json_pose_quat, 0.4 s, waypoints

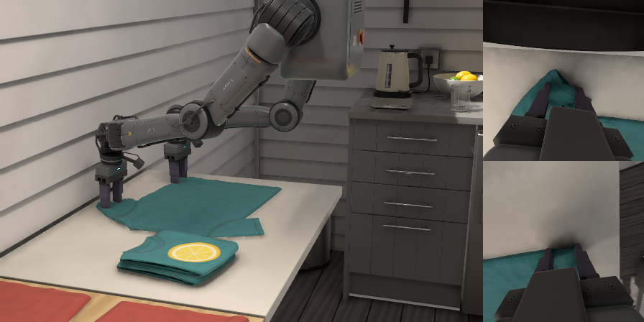R 513 -191 15, 0 0 -100, -13 -99 0, 43. L 610 95 16, 8 -2 -100, -13 -99 1, 49. Base. Camera -336 1748 647, 30 -92 -26, -95 -31 -1
{"right": {"position": [0.513, -0.191, 0.015], "rotation": [0.001, 0.998, -0.063, -0.002], "gripper": 0.043}, "left": {"position": [0.610, 0.095, 0.016], "rotation": [0.007, 0.997, -0.065, 0.042], "gripper": 0.049}, "base": [0.000, 0.000, 0.000]}

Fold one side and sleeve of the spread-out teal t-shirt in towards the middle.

{"right": {"position": [0.512, -0.201, 0.012], "rotation": [0.002, 0.998, -0.064, 0.000], "gripper": 0.050}, "left": {"position": [0.617, 0.099, 0.014], "rotation": [0.006, 0.997, -0.065, 0.042], "gripper": 0.050}}
